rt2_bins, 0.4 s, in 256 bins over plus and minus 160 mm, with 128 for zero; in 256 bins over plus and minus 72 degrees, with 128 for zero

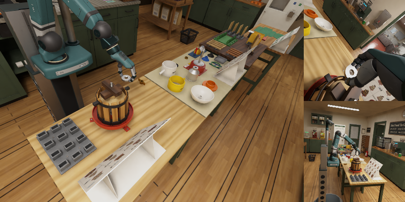R 518 149 1089, 0 1 -100, 97 26 1, 42, tips 15 16 124, 22 73 125, 4 73 125. Base. Camera 989 -292 1585, -39 59 -71, 75 65 13

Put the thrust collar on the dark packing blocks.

0 104 85 132 128 128 118 183 128 128 128 128 128 128 128 128 128 128 128 128
